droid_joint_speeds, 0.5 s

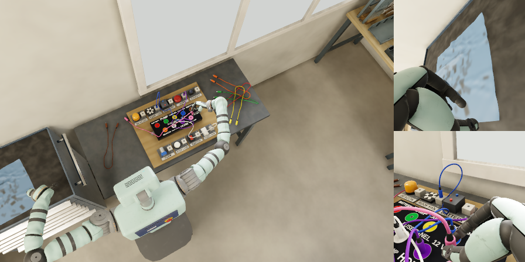R joints 22 67 4 59 147 -101 11, 460 -496 942, -17 70 -69, 98 21 -2, 2, tips 14 29 104, 13 49 106, 5 38 53. L joints 62 122 -58 129 97 -90 98, 360 499 1062, -16 20 -97, -77 -64 0, 10, tips 13 -24 104, 13 -56 105, 5 -36 62. Torso joints 243. Base. Camera -149 -45 2694, 26 -22 -94, -48 -88 7

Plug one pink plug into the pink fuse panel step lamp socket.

[0.02, -0.14, -0.01, -0.15, 0.01, -0.02, -0.13, 1.00, 0.000, 0.000, 0.000, 0.000, 0.000, 0.000, 0.000, 0.000, 0.000, 0.00, 0.00, 0.00, 0.00, 0.00, 0.00, 0.00, 0.88, 0.000, 0.000, 0.000, 0.000, 0.000, 0.000, 0.000, 0.000, 0.000, 0.000, 0.000, 0.000, 0.000]
